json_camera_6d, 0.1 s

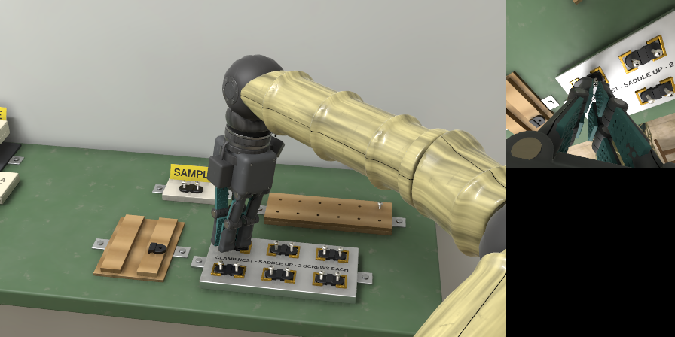R -31 97 1124, -15 88 45, 57 44 -69, 7. Camera 1533, 0 -84 -54
{"arm": {"position": [-0.031, 0.097, 1.124], "rotation": [0.806, -0.155, 0.571, 0.573, 0.442, -0.690], "gripper": 0.007}}

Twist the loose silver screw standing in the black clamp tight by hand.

{"arm": {"position": [-0.032, 0.096, 1.125], "rotation": [0.854, -0.113, 0.507, 0.496, 0.468, -0.731], "gripper": 0.000}}
